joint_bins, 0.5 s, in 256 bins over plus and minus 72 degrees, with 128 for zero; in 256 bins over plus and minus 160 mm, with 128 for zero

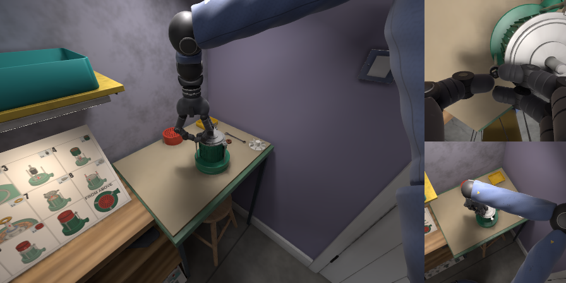R joints 130 22 -116 113 -67 30 -82, 665 -27 162, 0 0 -100, -16 -99 0, 0, tips 0 -13 159, 15 12 160, -15 7 159. Torso joints 525. Base. Head -8 36. Camera 142 -16 536, 80 -12 -59, -15 -99 0

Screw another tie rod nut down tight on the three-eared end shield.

124 129 133 127 123 126 183 1 128 131 127 128 126 127 128 126 127 128 128 128 128 128 128
